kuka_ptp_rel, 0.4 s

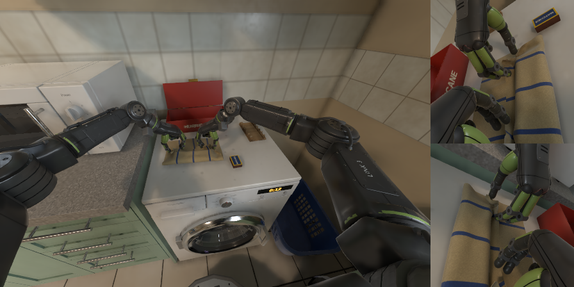R joints 88 35 -87 75 101 -57 -23, 592 -113 888, -1 0 -100, 52 86 0, 38, tips 15 20 125, 24 73 126, 6 73 125, -10 40 66, -22 39 59. L joints 90 18 -91 56 115 -60 -43, 611 29 888, 0 0 -100, -29 96 0, 38, tips 15 -20 124, 24 -74 126, 6 -73 125, -10 -40 65, -21 -40 59. Torso joints 330. Base. Camera 107 -22 1309, 74 -19 -64, -25 -97 0

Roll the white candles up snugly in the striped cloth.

R: PTP_REL {A1 4.28, A2 -0.29, A3 -2.17, A4 -1.00, A5 3.02, A6 -1.13, A7 0.50}
R: GRIP(38.8)
L: PTP_REL {A1 3.32, A2 -0.61, A3 -1.34, A4 -1.46, A5 2.49, A6 -1.51, A7 0.59}
L: GRIP(38.1)
L: SET_little({little_x -0.3, little_y 1.0, little_z 1.1})
SET_torso({t1 -3.7})
